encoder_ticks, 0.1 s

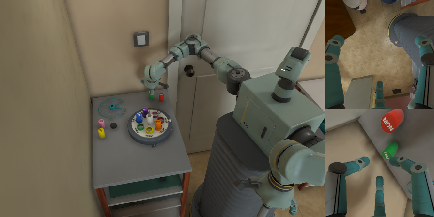R joints 78 91 -92 109 97 -117 44, 299 -650 921, -13 -52 -84, 94 19 -27, 47, tips 0 -32 146, 27 15 147, -27 16 147. L joints -14 130 42 115 -82 111 -80, 337 300 1220, 0 0 -100, 0 -100 0, 142, tips 0 82 147, 71 -41 147, -71 -41 147. Torso joints 371. Base. Camera 725 472 1930, -29 -64 -71, -91 41 0
2935,3082,998,3287,3154,721,2552,47,0,-32,146,27,15,147,-27,16,147,1884,3525,2523,3357,1115,3308,1133,142,0,82,147,71,-41,147,-71,-41,147,371,0,0,2048

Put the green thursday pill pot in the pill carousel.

2930,3082,994,3284,3143,734,2548,48,0,-32,147,27,16,147,-28,16,147,1884,3525,2523,3357,1115,3308,1133,142,0,82,147,71,-41,147,-71,-41,147,371,0,0,2048
